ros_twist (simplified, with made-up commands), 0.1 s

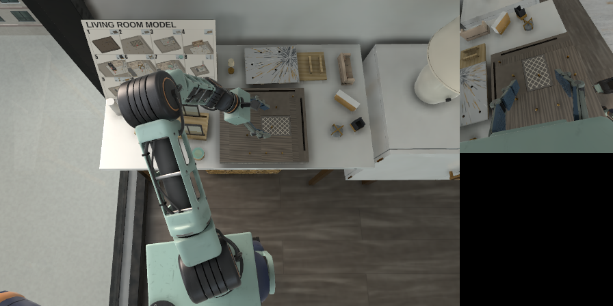R 470 -213 83, -8 -63 -77, -99 12 1, 92. Base. Camera 70 -49 1172, 26 -3 -96, -12 -99 0

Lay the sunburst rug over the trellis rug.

twist: {linear: {x: -0.020, y: 0.012, z: 0.001}, angular: {x: 0.10, y: 0.08, z: 0.00}}
gripper: {position: 0.092}
cmd_vel: {linear: {x: 0.000, y: 0.000}, angular: {z: 0.00}}
